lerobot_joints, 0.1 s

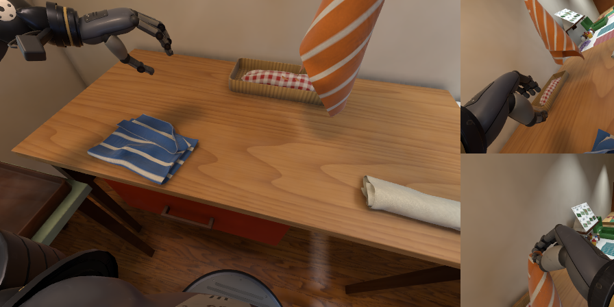R joints 131 14 -77 77 42 -103 114, 599 -81 1409, 85 14 -50, 38 -83 41, 0, tips 14 43 122, 19 55 126, 4 58 126, -13 50 122, -27 52 109. L joints 90 88 -73 112 133 -41 -37, 497 284 1071, 37 -44 -82, -53 62 -57, 44, tips 15 -17 124, 21 -76 125, 4 -77 125, -13 -77 121, -28 -78 109. Torso joints 582. Base. Head 15 52. Camera 123 20 1287, 60 16 -79, 26 -97 0
{"right_j1.pos": 131.2, "right_j2.pos": 14.4, "right_j3.pos": -77.3, "right_j4.pos": 76.8, "right_j5.pos": 41.6, "right_j6.pos": -103.0, "right_j7.pos": 114.3, "right_grip.pos": 0, "right_thumb_x.pos": 13.7, "right_thumb_y.pos": 42.7, "right_thumb_z.pos": 122.3, "right_index_x.pos": 18.5, "right_index_y.pos": 55.5, "right_index_z.pos": 125.5, "right_middle_x.pos": 3.9, "right_middle_y.pos": 58.4, "right_middle_z.pos": 126.2, "right_ring_x.pos": -12.7, "right_ring_y.pos": 50.0, "right_ring_z.pos": 121.8, "right_little_x.pos": -27.4, "right_little_y.pos": 52.0, "right_little_z.pos": 109.3, "left_j1.pos": 89.5, "left_j2.pos": 87.7, "left_j3.pos": -73.1, "left_j4.pos": 112.4, "left_j5.pos": 132.7, "left_j6.pos": -40.7, "left_j7.pos": -36.8, "left_grip.pos": 46, "left_thumb_x.pos": 14.5, "left_thumb_y.pos": -17.5, "left_thumb_z.pos": 124.3, "left_index_x.pos": 21.5, "left_index_y.pos": -76.2, "left_index_z.pos": 125.4, "left_middle_x.pos": 3.8, "left_middle_y.pos": -76.9, "left_middle_z.pos": 125.5, "left_ring_x.pos": -12.9, "left_ring_y.pos": -76.8, "left_ring_z.pos": 121.5, "left_little_x.pos": -28.0, "left_little_y.pos": -78.5, "left_little_z.pos": 109.5, "t1.pos": 582.2, "forward.pos": 0.0, "left.pos": 0.0, "turn_left.pos": 0.0, "pan.pos": 14.9, "tilt.pos": 52.0}

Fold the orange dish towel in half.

{"right_j1.pos": 131.2, "right_j2.pos": 12.5, "right_j3.pos": -76.8, "right_j4.pos": 73.9, "right_j5.pos": 40.9, "right_j6.pos": -106.0, "right_j7.pos": 118.3, "right_grip.pos": 0, "right_thumb_x.pos": 18.7, "right_thumb_y.pos": 64.2, "right_thumb_z.pos": 112.1, "right_index_x.pos": 19.4, "right_index_y.pos": 39.8, "right_index_z.pos": 119.3, "right_middle_x.pos": 4.1, "right_middle_y.pos": 48.4, "right_middle_z.pos": 121.8, "right_ring_x.pos": -12.7, "right_ring_y.pos": 49.9, "right_ring_z.pos": 121.8, "right_little_x.pos": -27.5, "right_little_y.pos": 52.0, "right_little_z.pos": 109.3, "left_j1.pos": 89.5, "left_j2.pos": 87.7, "left_j3.pos": -73.1, "left_j4.pos": 112.3, "left_j5.pos": 132.7, "left_j6.pos": -40.7, "left_j7.pos": -36.8, "left_grip.pos": 46, "left_thumb_x.pos": 14.6, "left_thumb_y.pos": -17.2, "left_thumb_z.pos": 124.3, "left_index_x.pos": 21.5, "left_index_y.pos": -76.4, "left_index_z.pos": 125.4, "left_middle_x.pos": 3.8, "left_middle_y.pos": -77.0, "left_middle_z.pos": 125.4, "left_ring_x.pos": -12.8, "left_ring_y.pos": -76.1, "left_ring_z.pos": 121.5, "left_little_x.pos": -27.9, "left_little_y.pos": -77.9, "left_little_z.pos": 109.4, "t1.pos": 582.3, "forward.pos": 0.0, "left.pos": 0.0, "turn_left.pos": 0.0, "pan.pos": 14.9, "tilt.pos": 52.0}
